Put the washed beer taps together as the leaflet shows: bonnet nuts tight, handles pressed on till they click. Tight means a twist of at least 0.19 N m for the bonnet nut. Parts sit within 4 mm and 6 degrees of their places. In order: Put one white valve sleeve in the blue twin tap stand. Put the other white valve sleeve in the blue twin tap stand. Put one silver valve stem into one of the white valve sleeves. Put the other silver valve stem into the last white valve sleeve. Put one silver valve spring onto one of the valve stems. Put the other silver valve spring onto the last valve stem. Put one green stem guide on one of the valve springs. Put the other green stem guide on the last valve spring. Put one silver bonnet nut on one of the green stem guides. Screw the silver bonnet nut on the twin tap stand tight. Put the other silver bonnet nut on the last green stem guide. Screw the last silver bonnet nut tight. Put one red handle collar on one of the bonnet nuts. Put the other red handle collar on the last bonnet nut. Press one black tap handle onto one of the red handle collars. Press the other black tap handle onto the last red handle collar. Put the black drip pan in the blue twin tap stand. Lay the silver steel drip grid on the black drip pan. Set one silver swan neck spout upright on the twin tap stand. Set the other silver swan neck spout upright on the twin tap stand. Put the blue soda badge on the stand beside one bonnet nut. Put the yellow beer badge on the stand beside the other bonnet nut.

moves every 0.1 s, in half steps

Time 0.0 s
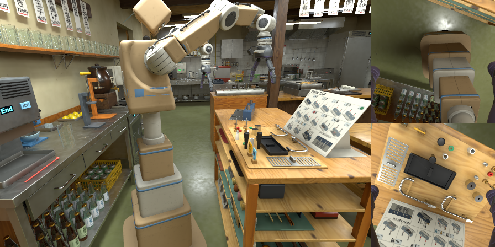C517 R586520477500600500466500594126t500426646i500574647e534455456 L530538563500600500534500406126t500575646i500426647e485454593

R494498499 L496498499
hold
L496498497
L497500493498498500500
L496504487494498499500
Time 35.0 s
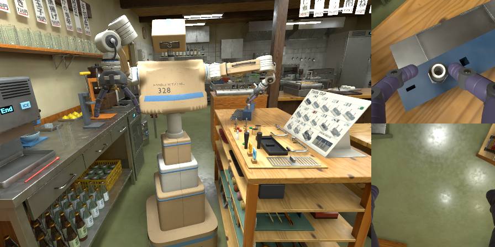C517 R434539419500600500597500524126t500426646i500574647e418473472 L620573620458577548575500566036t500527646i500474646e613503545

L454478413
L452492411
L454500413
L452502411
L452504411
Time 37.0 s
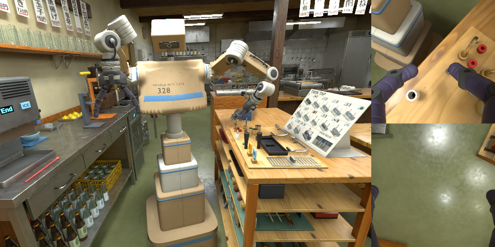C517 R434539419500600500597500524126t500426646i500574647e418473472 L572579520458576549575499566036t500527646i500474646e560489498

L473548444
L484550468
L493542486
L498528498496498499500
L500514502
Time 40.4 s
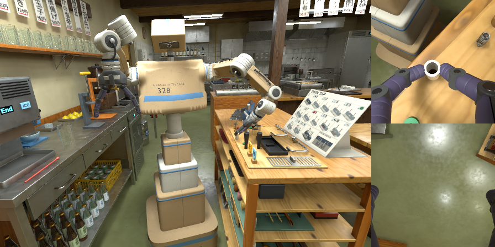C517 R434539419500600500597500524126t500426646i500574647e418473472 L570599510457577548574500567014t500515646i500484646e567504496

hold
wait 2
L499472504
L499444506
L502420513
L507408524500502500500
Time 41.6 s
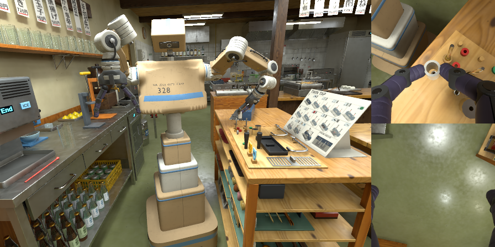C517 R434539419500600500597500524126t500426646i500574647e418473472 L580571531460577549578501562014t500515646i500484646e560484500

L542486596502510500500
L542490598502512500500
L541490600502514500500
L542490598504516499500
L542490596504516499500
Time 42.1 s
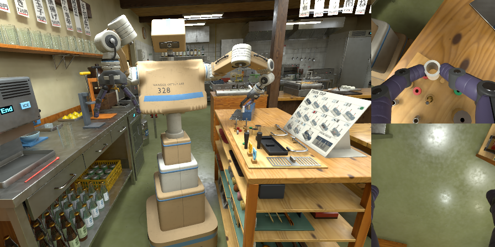C517 R434539419500600500597500524126t500426646i500574647e418473472 L591569557466577554585501553014t500515646i500484646e566492499

L543490600502516498500
L543490600502516498500
L543490600502516498500
L544490598502516500500
L541490600502518500500
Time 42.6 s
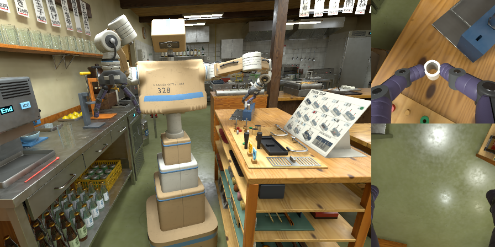C517 R434539419500600500597500524126t500426646i500574647e418473472 L603567584473577558591501541014t500515646i500484646e581500503

L541490600502518498500
L542488596502516498500
L543488600502518498500
L542490598500518498500e556504556
L540488598500516498500
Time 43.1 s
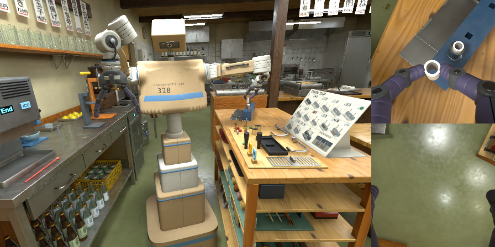C517 R434539419500600500597500524126t500426646i500574647e418473472 L615565610482577561596501527014t500515646i500484646e598504518

L541488600502516498500
L542488598502516498500
L542490598500514498500
L542490598500514498500
L541488600502514498500
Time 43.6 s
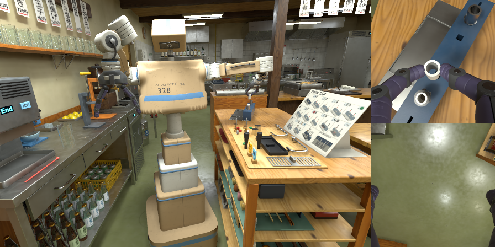C517 R434539419500600500597500524126t500426646i500574647e418473472 L627563636490577563599501515014t500515646i500484646e612504539

L542488598502514498500
L542490596500512498500
L542492596501510496500
L543496600501510496500
L540502596500510498500
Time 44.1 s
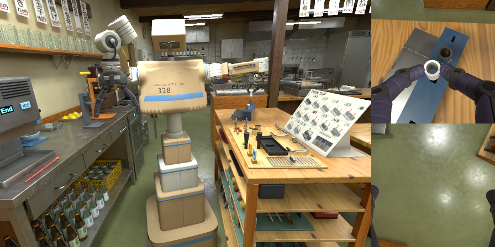C517 R434539419500600500597500524126t500426646i500574647e418473472 L639562662495577564600501506014t500515646i500484646e616505567

L531514578
L525524560
L515528536
L505524515500504498500
L501512504
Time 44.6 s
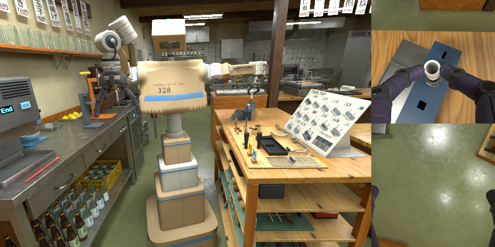C517 R434539419500600500597500524126t500426646i500574647e418473472 L643569673497577564600501503014t500515646i500484646e615510583

hold
L498498502500500498500
hold
hold
L496508501
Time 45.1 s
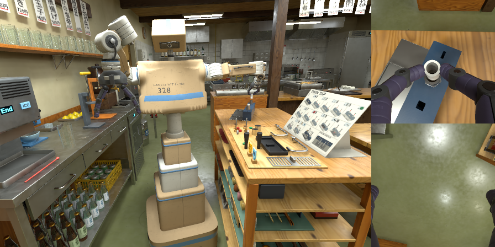C517 R434539419500600500597500524126t500426646i500574647e418473472 L643569673498577564600500503014t500515646i500484646e615510582

L494520501
L496522501
L498518502
L498522502
L498526502
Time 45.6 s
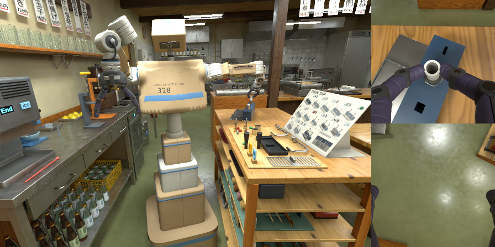C517 R434539419500600500597500524126t500426646i500574647e418473472 L643576673498577564600500503014t500515646i500484646e615511582

L498524502
L498518502
L498508502
hold
hold
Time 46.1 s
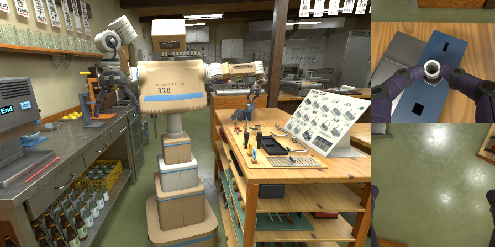C517 R434539419500600500597500524126t500426646i500574647e418473472 L643580673498577564600500503014t500514646i500484646e615511582

L498498502t500493497i500509497
Lt500501500i500501500
Lt500502500i500498500
Lt500504500i500496500
Lt500509500i500492500
Li500492500
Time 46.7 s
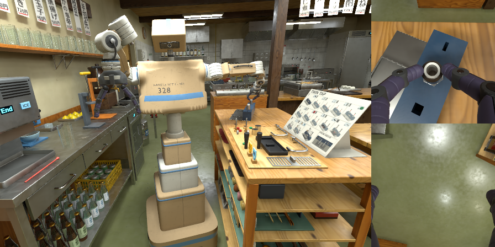C517 R434539419500600500597500524126t500426646i500574647e418473472 L643580673498577564600500503024t500520646i500480646e615511582

Li500496500
hold
hold
hold
L495472497t500495500i500504500
L491450486
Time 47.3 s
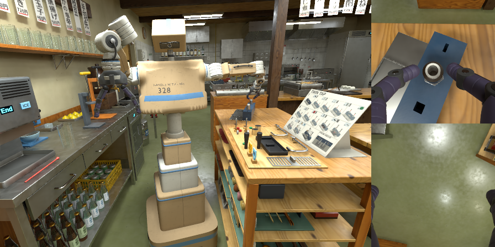C517 R434539419500600500597500524126t500426646i500574647e418473472 L643576672498577564600500503029t500523646i500477646e615511581

L481448453500498500500t500495500i500504500
L467460422502496500500t500499500i500501500
L460474404502494500500t500496499i500505499
L456490402500492502500t500499500i500502500
L457498400500492502500t500496499i500506499
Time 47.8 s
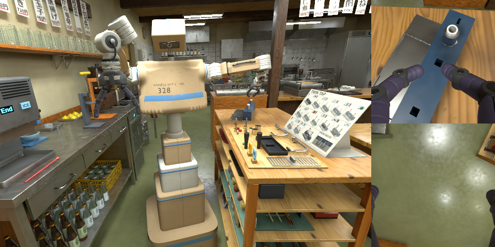C517 R434539419500600500597500524126t500426646i500574647e418473472 L634569649496576565600499507020t500518646i500482646e616503557

L458500402502492502500t500501501i500499501
L457500400502490502500i500499501
L457500398502488502500
L458500402502488500500t500501500
L458500402502488500500
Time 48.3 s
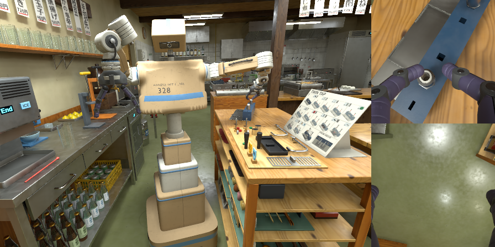C517 R434539419500600500597500524126t500426646i500574647e418473472 L623570621491574566599499516021t500519646i500481647e606500530

L457500400502488502500
L457500398502488502500
L458500402502488502500
L458500402502488502500
L459500400502488502500
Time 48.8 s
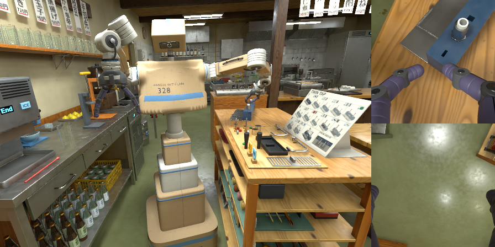C517 R434539419500600500597500524126t500426646i500574647e418473472 L612570593483573567597499525021t500519646i500481647e589497510

L458500402502490502500
L459500398502490502500
L459500398502490502500
L459500400502490500500
L458502402500490500500e453466493
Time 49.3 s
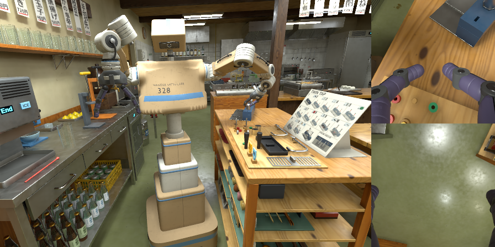C517 R434539419500600500597500524126t500426646i500574647e418473472 L601571565477571567594499533021t500519646i500481647e570492500

L459506400500492502500e464466499
L462514403500494502500e477476502
L469524420500496502500
L477532442500496502500
L486532469
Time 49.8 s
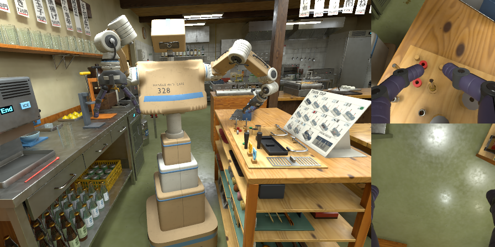C517 R434539419500600500597500524126t500426646i500574647e418473472 L593577544474570567593500537021t500519646i500481647e564488500

L494528489
L498516500
hold
hold
hold
L499510504
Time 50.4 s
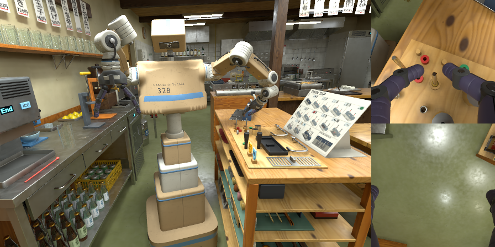C517 R434539419500600500597500524126t500426646i500574647e418473472 L593580543473570566593500537021t500519646i500481647e566490499

L499522504
L500524502498500498500
L500522502
L498516502
L500512502
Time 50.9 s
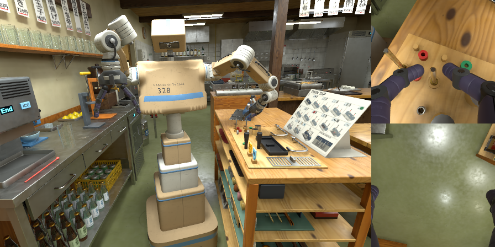C517 R434539419500600500597500524126t500426646i500574647e418473472 L593587543474571566593500537021t500519646i500481647e568495499

L500504502
hold
Lt500495500i500505500
hold
Lt500495500i500505500
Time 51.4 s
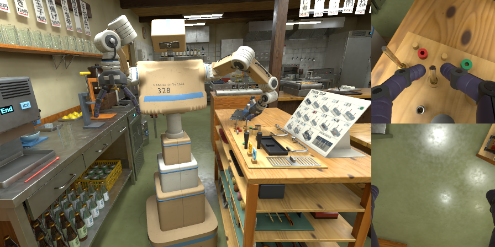C517 R434539419500600500597500524126t500426646i500574647e418473472 L593588543474571566593499537015t500516646i500484647e568495498

Lt500495500i500505500
Lt500495500i500505500
Lt500495500i500505500
Li500503500
Lt500495498i500508497
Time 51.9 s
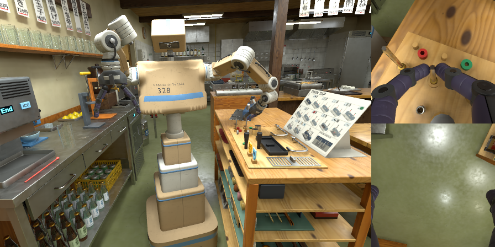C517 R434539419500600500597500524126t500426646i500574647e418473472 L593588543474571566593499537005t500510647i500489648e568495498

Lt500491495i500515492
Lt500487493i500520489
hold
Lt500487494i500518491
hold
hold
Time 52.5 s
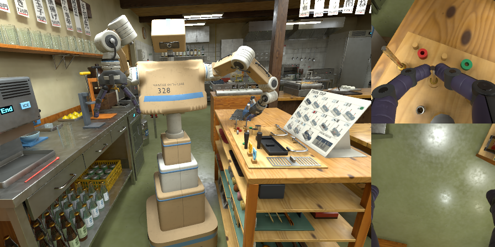C517 R434539419500600500597500524126t500426646i500574647e418473472 L593588543474571566593499537002t500509646i500491646e568495498

L498476502
L499450506
L507434526500498500500
L515430550500496502500
L521438569500494502500
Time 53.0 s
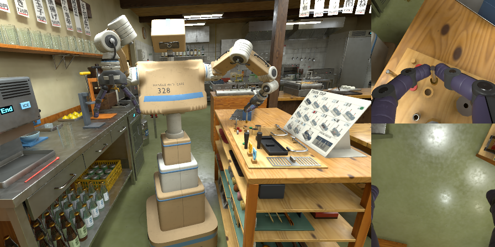C517 R434539419500600500597500524126t500426646i500574647e418473472 L596574551472571564592500539002t500509646i500491646e566488500

L526450583500492500500
L530458585502490500500
L531462590502488500500
L531466592502488498500
L531466592502486498500
